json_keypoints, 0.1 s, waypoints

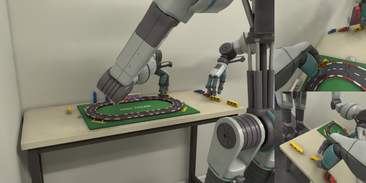R 518 -281 49, 0 0 -100, -29 96 0, 31, tips 21 32 153, 30 83 154, 6 84 155. L 655 -7 43, 1 -2 -100, -73 68 -2, 24, tips 21 -35 153, 30 -79 154, 6 -80 154. Base. Camera -653 627 418, 91 -33 -25, -34 -94 -1
{"right": {"points": [518.6, -280.7, 168.9, 525.7, -305.0, 48.9, 511.2, -256.5, 48.9], "thumb": [21.4, 32.4, 153.4], "index": [29.5, 83.3, 154.2], "middle": [5.9, 83.6, 154.6]}, "left": {"points": [654.6, -4.6, 163.3, 639.4, 7.9, 42.9, 671.5, -22.1, 43.8], "thumb": [20.9, -35.2, 152.9], "index": [29.8, -78.6, 154.3], "middle": [5.8, -80.4, 154.3]}, "base": [0.0, 0.0, 0.000]}

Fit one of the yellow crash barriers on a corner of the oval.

{"right": {"points": [521.8, -282.0, 156.8, 528.9, -306.1, 36.8, 514.5, -258.0, 36.8], "thumb": [21.4, 33.2, 152.9], "index": [29.5, 82.7, 155.2], "middle": [5.9, 83.8, 155.0]}, "left": {"points": [653.0, -2.3, 174.0, 634.8, 14.3, 54.0, 670.8, -19.7, 54.1], "thumb": [21.0, -34.3, 153.0], "index": [29.8, -86.6, 155.4], "middle": [5.8, -83.7, 155.0]}, "base": [-0.4, 0.4, 0.001]}
